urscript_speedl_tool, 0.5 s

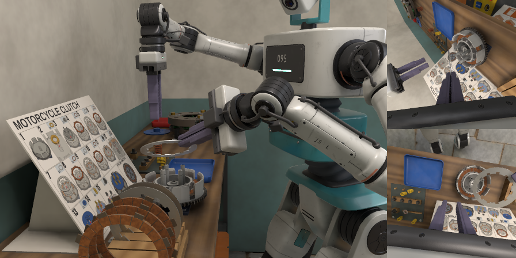R -106 156 980, 0 100 0, -11 0 -99, 26. L -22 189 797, -60 43 67, 6 86 -51, 2. Base. Camera 1196, 0 20 98, 100 2 0

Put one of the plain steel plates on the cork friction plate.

speedl(in_tool([0.000, 0.000, 0.000, 0.00, 0.00, 0.00]), a=5) # right
rq_move(203) # right
speedl(in_tool([0.070, 0.053, 0.075, 0.41, 0.05, -0.50]), a=5) # left
rq_move(255) # left
set_base([0.000, 0.000, 0.000])
